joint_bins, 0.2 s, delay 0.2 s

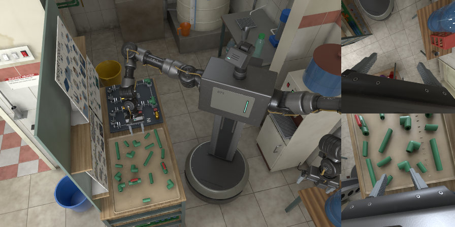R joints 66 103 -102 122 -32 -3 -115, 303 -512 108, 35 26 -90, 58 -81 0, 61. L joints -19 133 23 115 -69 35 138, 419 446 399, 0 0 -100, 0 100 0, 110. Torso joints 813. Camera 1038 70 1549, -53 -25 -81, -38 92 -3

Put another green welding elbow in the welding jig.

123 116 121 112 143 139 114 141 129 128 128 128 128 128 128 255 128
